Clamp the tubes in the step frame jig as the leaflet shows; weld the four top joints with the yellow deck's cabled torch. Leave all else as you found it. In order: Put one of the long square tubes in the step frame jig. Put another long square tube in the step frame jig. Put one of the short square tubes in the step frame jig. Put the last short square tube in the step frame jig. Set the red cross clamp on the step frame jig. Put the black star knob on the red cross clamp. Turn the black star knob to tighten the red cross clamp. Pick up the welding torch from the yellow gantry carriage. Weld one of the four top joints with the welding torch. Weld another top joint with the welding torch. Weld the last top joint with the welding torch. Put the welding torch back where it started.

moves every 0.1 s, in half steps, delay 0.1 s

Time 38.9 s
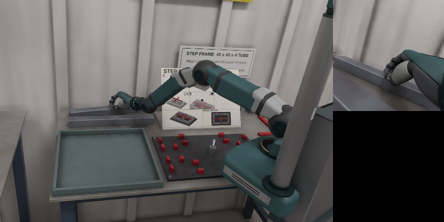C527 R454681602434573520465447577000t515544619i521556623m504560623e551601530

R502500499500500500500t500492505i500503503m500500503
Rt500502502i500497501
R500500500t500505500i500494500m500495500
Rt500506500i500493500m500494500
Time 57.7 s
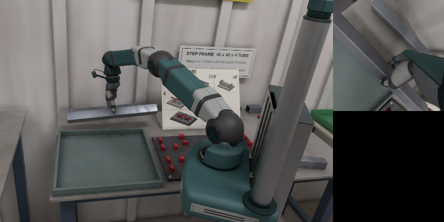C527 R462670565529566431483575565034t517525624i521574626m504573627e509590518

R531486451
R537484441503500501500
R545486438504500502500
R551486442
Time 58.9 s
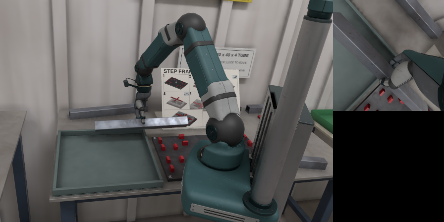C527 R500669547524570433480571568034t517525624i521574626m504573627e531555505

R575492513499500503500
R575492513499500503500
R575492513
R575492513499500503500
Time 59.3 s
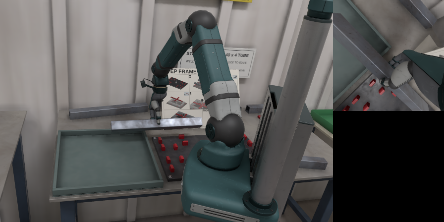C527 R518669550522571433479571567034t517525624i521574626m504573627e539552506

R575492513499498503500
R575492513499498503500
R575492513499500503500
R577492512499500503500
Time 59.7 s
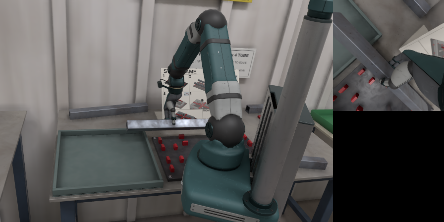C527 R532670553521571433477571567034t517525624i521574626m504573627e547551507

R575492513499500503500
R575492513499500503500
R574492514499500503500
R575492513499500503500
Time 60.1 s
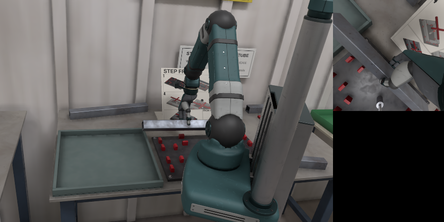C527 R551670556520571432476571566034t517525624i521574626m503573627e555551509

R573492513499500503500
R567494511
R557494510499498503500
R546492510
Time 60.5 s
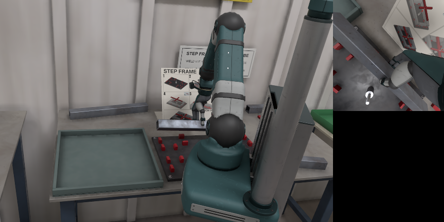C527 R565670558518570431474571566034t517525624i521574626m503573627e562553511

R523490507
hold
R496492500
hold
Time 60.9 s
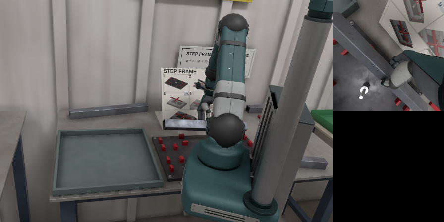C527 R566670558518571432474571566034t516525624i521574626m503574627e564553511

hold
hold
hold
R497492502
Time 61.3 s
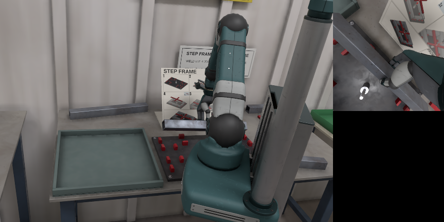C527 R566670558518571432474571566034t516525624i521574626m503574627e564553511

hold
hold
hold
R502494499503500501500
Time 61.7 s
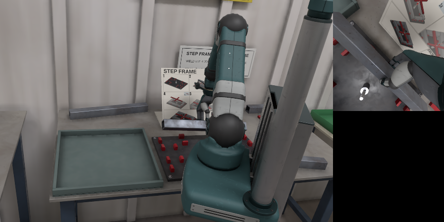C527 R566671559518570432474571566034t516525624i521574626m503574627e564553511

R501500497504500500500
R502512496509500499500
R502520496513500499500
R501524497515500498500
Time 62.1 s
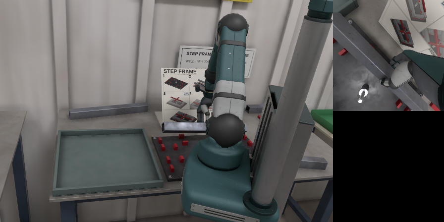C527 R567675558519574436474567570034t516525624i521574626m503574627e564553511

R499522498515500498500
R499518498513500499500
R499512498512500500500
R499508498512500500500
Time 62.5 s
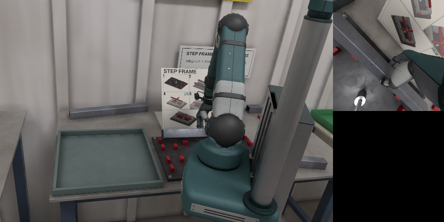C527 R567681558519580444475559576034t516525624i521574626m503574627e564553511

R499504498513500499500
R498498501518500499500
R499492498525500499500
R498492497531500498500
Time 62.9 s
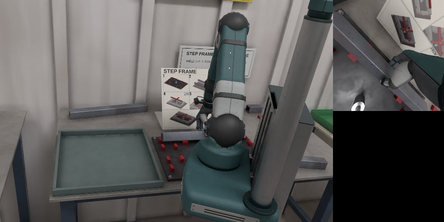C527 R567683558520586454475550583034t516525624i521574626m504574627e564551508

R498492497531498498500
R500494496531498498500
R500496493530498496500
R499496491530498496500
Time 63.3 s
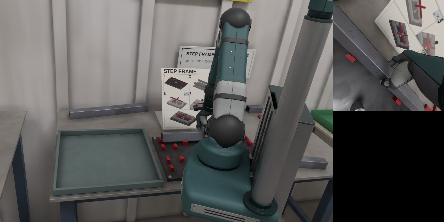C527 R566683558522594474475531592034t516524624i521573626m504573627e563547503

R501498490530496496500
R500502488530496496500
R502504487530496496500
R502506487527496495500
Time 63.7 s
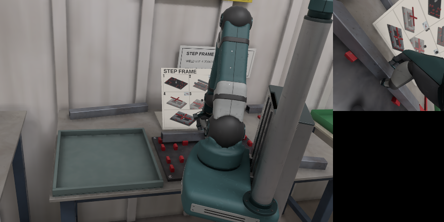C527 R566683557525597498472509596034t515524624i521573626m504573627e563546501

R500506488523496496500
R499504491
Rt502530490i500479494m501488495
hold
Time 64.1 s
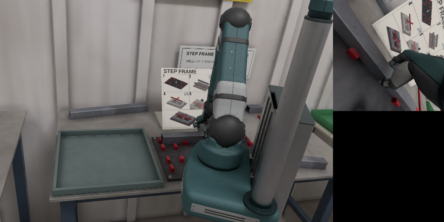C527 R566684557526596507471501596034t516523624i521572626m504571626e563547503

hold
R497490499500500500500
hold
hold
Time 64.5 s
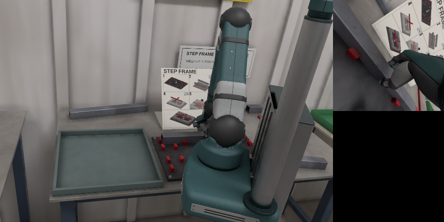C527 R566684557526596507471501596034t517522624i522571626m504571626e563547503

hold
R499490498500500500500
hold
hold
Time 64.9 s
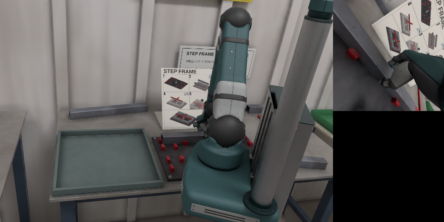C527 R566684557526596507471501596034t517522624i522571626m505571626e563547503

hold
hold
R499500498t501516496i499489497m500494498
Rt500501500i500500501m500499500
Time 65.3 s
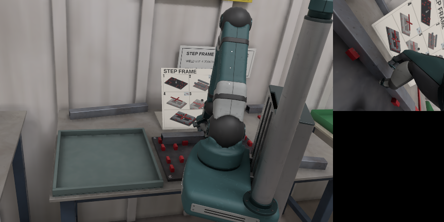C527 R566684557526596507471501596034t517522624i522571626m504571626e563547503

Rt500498500i500502500m500502500
Rt500496500i500504500m500504500
Rt500491499i500510499m500510499
Rt499491499
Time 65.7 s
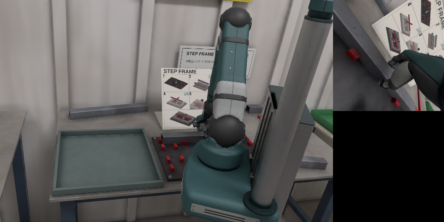C527 R566684557526596507471501596045t517517624i522577626m504577626e563547503

Rt499495500i500504500m500505500
hold
R502492499t499501501m500499500
R502478496499500498500t499501500
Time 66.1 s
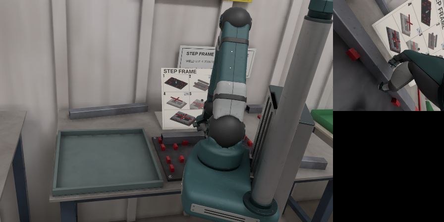C527 R566683557526596507471501596055t516512624i522581626m504582626e563546502

R501458497499498498500
R496440500
R478430506499496503500
R454426509499492503500
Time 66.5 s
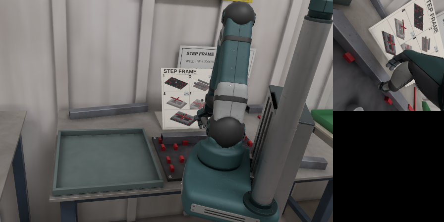C527 R565672557526596507470501595054t515513624i522581626m504581626e562540490

R427438511500488507500
R405462508499488510500
R391484504497488514500
R384494504497490514500
